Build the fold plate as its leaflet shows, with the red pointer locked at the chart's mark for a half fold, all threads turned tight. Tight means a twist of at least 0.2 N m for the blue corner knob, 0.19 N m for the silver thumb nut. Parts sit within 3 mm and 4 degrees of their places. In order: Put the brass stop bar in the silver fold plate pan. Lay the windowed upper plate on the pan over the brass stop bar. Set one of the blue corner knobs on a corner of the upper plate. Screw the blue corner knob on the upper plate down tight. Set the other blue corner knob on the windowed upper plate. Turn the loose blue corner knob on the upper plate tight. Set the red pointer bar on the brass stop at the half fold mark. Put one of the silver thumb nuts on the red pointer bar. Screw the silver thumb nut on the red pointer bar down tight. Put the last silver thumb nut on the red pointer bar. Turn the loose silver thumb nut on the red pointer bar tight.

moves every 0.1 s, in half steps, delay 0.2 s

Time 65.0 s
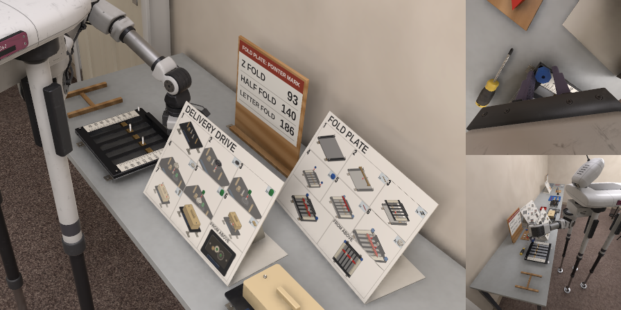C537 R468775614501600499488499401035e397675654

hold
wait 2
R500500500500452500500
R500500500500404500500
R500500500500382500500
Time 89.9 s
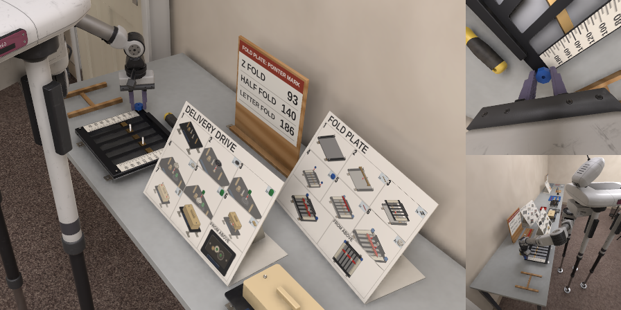C537 R431775667501600499400501503027e355670646

R501500502500618500500
R501500502500616500500
R503500501500616500500
R503500501499618498500
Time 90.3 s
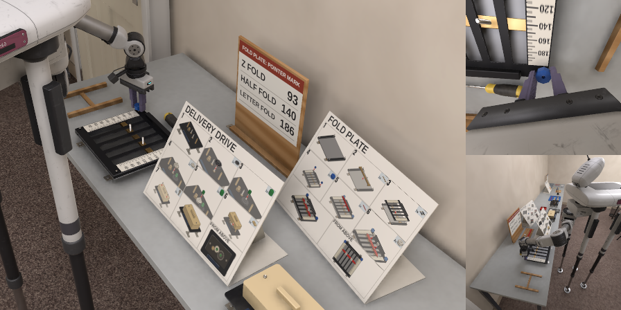C537 R430775667500600499429501570027e354671646

R503500501499618498500
R503500501500618500500
R502500499500616500500
R502500499499616498500
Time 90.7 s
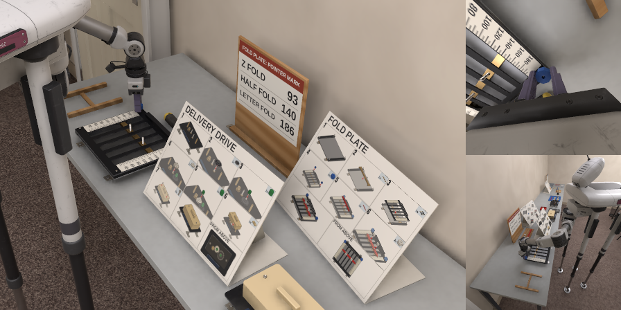C537 R430775668500600499505501600027e354672646

R502500499500618500500
R502500499500618500500
R502500499498618501500
R501500497498618501500
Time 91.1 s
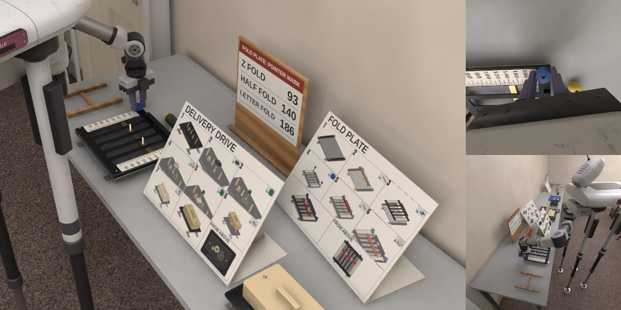C537 R430775668500600500578500563027e353673646

R501500497500618500500
R501500497500616500500
R501500497498616501500
R499500498498612501510
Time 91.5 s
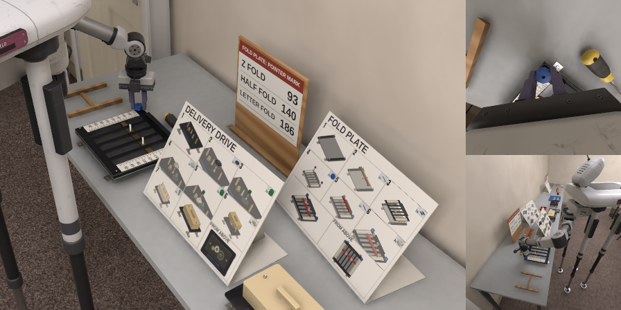C537 R431775668500600500599500483027e353674646

R499500498500582500507
R499500498500548500500
R499500498498520501500
R500500500500506500500
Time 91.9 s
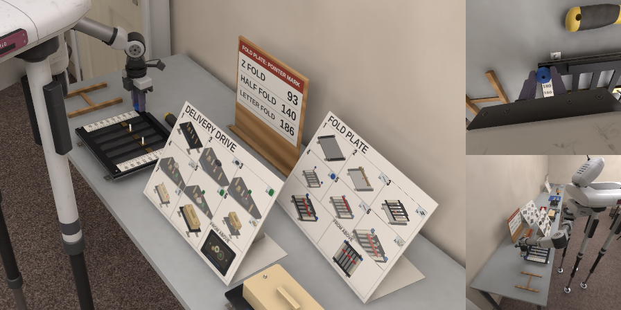C537 R431775668500600500561500421027e353674646

hold
hold
hold
hold
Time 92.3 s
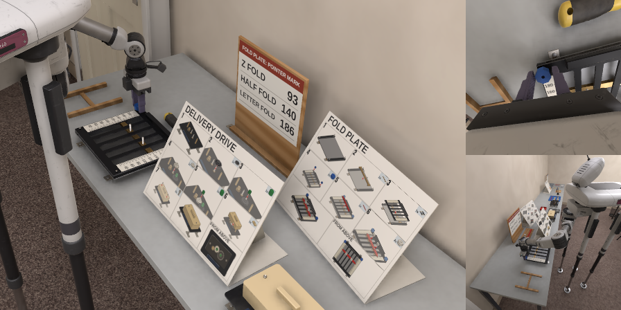C537 R431775668501600500553500415034e353675646

R500500500500454500500
R500500500500406500500
R500500500500384500500
R500500500500384500500
R500500500500384500500
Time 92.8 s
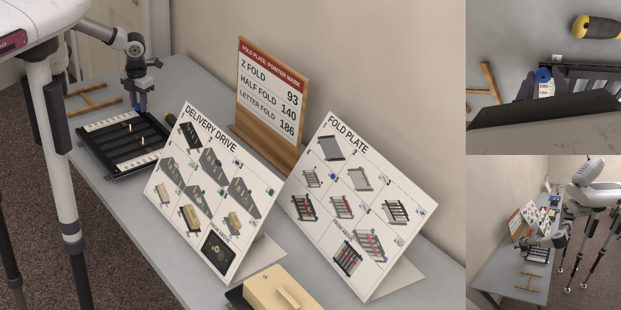C537 R431775668500600500583500445034e353674646

R500500500500384500500
R500500500500384500500
R500500500500384500500
R500500500500382500500
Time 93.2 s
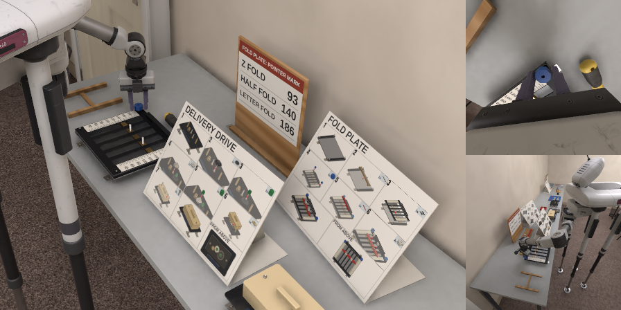C537 R431775668500600500597500525034e354673647

R500500500500382500500
R500500500500384500500e497502499
R500500500500384500500
R500500500500384500500
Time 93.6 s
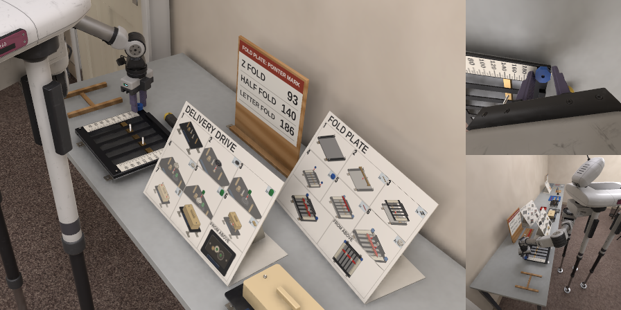C537 R431775668500600499545501589034e354673647

R500500500500384500500
R500500500500384500500
R500500500500382500500
R500500500500382500500
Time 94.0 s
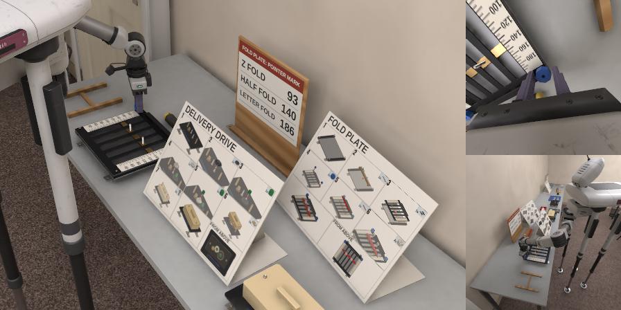C537 R431775668500600499464501593034e354672647

R500500500500384500500
R500500500500384500500
R500500500501384502500e500496500
R500500500501384502500
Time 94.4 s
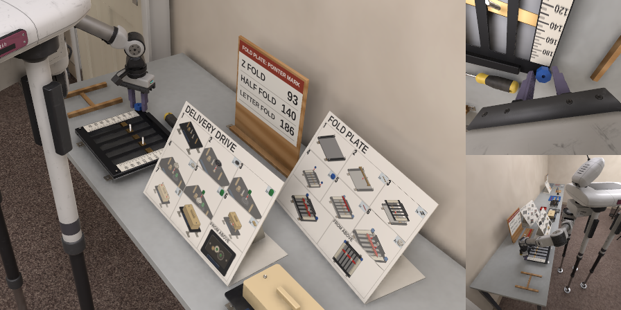C537 R431775668501600499406501535034e355671646

R500500500500384500500
R500500500500384500500
R500500500500382500500
R500500500500382500500
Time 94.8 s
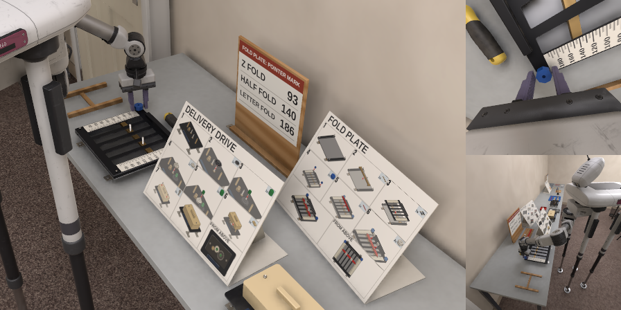C537 R431775668501600500417500444034e355670647

R500500500500390500466
R500500500500420500500
R500500500500452500500
R500500500500478500500
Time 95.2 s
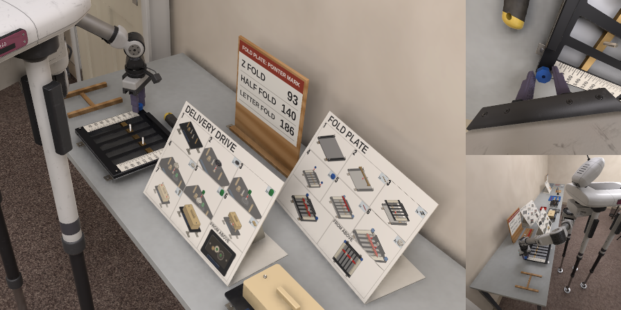C537 R431775668501600500477500403034e357668646

hold
hold
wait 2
R500500500500548500500
R500500500500594500500
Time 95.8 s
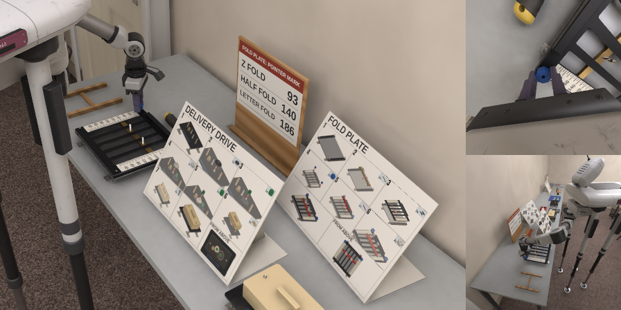C537 R431775668501600500487500401027e357667647

R500500500500616500500
R500500500500616500500
R500500500500616500500
R500500500500616500500
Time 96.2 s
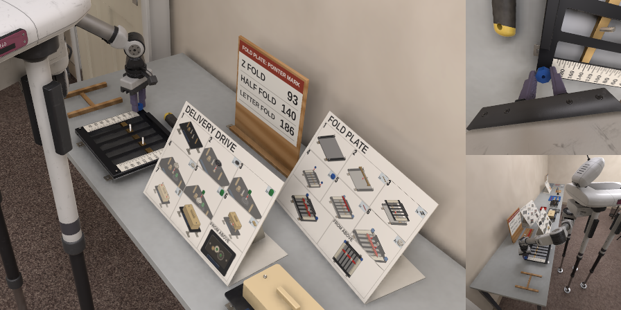C537 R431775667501600500430500429027e356669646

R500500500500616500500
R500500500500616500500
R500500500500618500500
R500500500500618500500
